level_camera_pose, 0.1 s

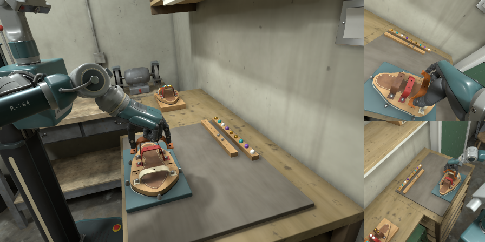R -107 288 514, -3 99 17, 99 0 16, 54, tips 15 0 125, 15 93 126, 6 45 63, -10 42 56, -21 42 51. Base. Camera 415, -3 41 91, 100 8 0
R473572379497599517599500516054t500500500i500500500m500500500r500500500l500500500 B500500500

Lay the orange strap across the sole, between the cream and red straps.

R472581376496599517597500524039t500509501i501491501l500500501
